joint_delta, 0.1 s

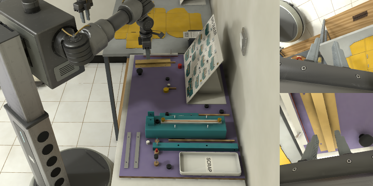R joints 97 -4 -136 67 -50 21 -149, 607 -80 871, 3 -3 -100, -71 -70 0, 38. L joints -60 143 40 107 -54 14 70, 511 340 985, 0 0 -100, 99 11 0, 28. Torso joints 771. Base. Camera -506 -1240 1973, 50 57 -65, 71 -70 -6

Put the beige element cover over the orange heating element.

R472479481458502513486500 B500500500
